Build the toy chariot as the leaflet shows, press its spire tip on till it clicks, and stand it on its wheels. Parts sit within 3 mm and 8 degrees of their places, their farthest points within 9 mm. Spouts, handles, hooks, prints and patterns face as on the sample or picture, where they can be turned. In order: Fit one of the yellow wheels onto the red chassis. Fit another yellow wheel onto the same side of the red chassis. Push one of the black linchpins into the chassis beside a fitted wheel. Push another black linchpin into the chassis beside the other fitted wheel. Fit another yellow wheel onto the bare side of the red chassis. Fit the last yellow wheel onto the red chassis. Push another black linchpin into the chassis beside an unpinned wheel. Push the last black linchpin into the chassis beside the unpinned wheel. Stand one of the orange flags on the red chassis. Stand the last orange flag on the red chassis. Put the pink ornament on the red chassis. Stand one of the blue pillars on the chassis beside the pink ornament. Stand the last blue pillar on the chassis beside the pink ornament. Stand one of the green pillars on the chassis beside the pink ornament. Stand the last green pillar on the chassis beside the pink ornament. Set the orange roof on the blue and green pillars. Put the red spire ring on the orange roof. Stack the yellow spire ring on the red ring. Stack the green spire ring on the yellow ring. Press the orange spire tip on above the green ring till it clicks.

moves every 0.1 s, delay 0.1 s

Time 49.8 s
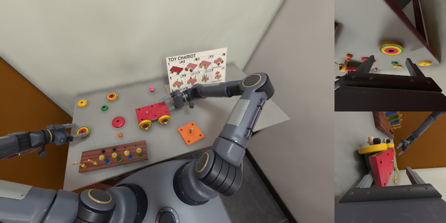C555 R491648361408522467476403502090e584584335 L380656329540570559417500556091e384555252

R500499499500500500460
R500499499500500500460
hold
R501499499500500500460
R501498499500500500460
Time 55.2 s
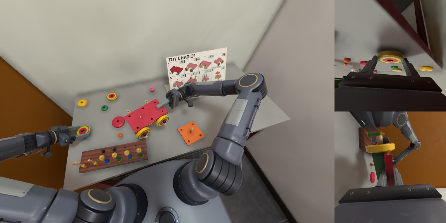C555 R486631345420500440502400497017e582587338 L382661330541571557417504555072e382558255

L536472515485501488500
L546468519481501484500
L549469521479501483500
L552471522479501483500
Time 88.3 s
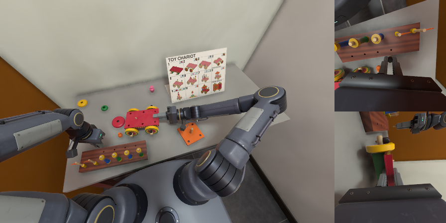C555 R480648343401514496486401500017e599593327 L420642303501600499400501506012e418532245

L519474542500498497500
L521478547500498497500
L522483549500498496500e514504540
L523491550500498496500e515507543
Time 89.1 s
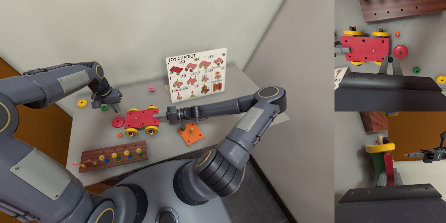C555 R480648343401514496486401500017e598593327 L438630343510599498400510499012e427537274

L518526540501498497500
L514530529
L510529517501499499500
L506523507
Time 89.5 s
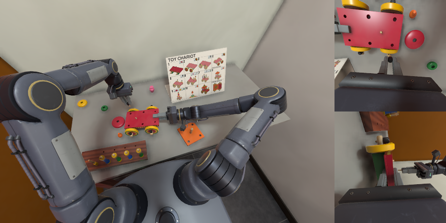C555 R480648342401514496486401500017e599593326 L446640360514599498401514497012e432547291

L502516501
L500508499
hold
hold
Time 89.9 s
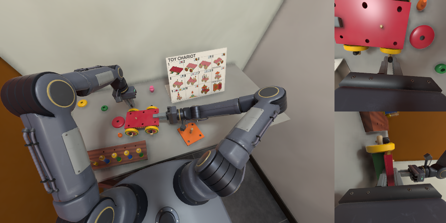C555 R480648342401514496486401500017e599593326 L448648362515599499401515496012e433551295

hold
hold
hold
hold
L499500499
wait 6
L499500498
L500502498
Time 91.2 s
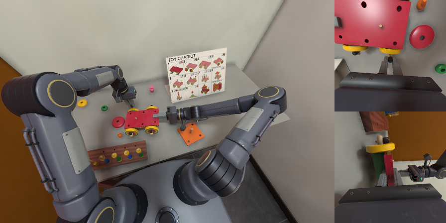C555 R480648343401514496486401500017e599593327 L448648363515599499401515496012e433551295

L500504498
L501505499
L501504499
L500504499
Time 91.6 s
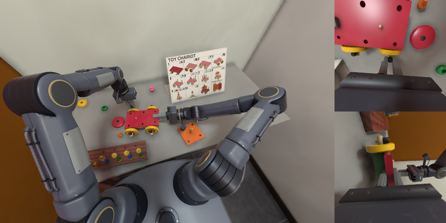C555 R480648343401514496486401500017e599593326 L448650362515599499401514496012e433551296

L500505498
L500505498
L500505499
L500506499
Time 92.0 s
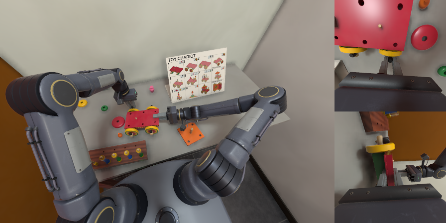C555 R480648343401515496485401500017e598592327 L449651362515599499401515496012e433552297

L500507499
L500507498
L500507498
L500507498
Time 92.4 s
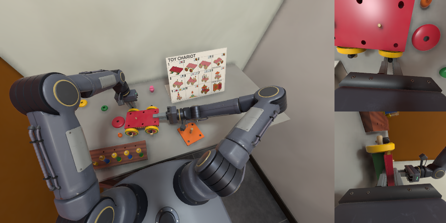C555 R480648343401515496485401500017e598593327 L449654363515599499401515496012e433553298

L500507498
R499497499501500503500 L500507498
L500506498
L500506498
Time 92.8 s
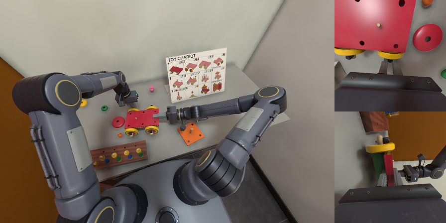C555 R480648343401515496485401500017e598593327 L449655363515599499401515496012e433553298

R499497499
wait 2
L499503498500500500513
L499500498
L499499498
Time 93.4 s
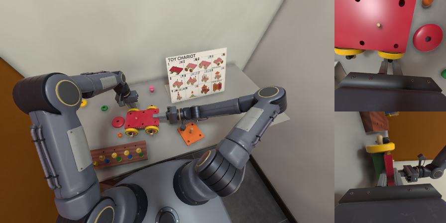C555 R480648343401515496485401500017e598593327 L449655363515599499401515496012e433554298

hold
hold
L499498499
L499494499
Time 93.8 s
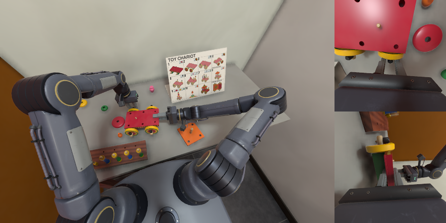C555 R480648343401514496486401499017e599593326 L449655362515599499401515496025e433553298

L498487499
L496475499
L493465497500501500497
L490461490500505500500
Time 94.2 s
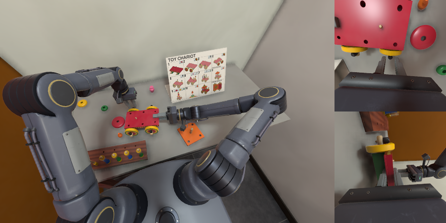C555 R480648342401514496486401499017e599593326 L448648362515599499401515496025e432551296

L486463479500510501500
L482473465501517501500
L479485453502523502500
L478495445502527502500
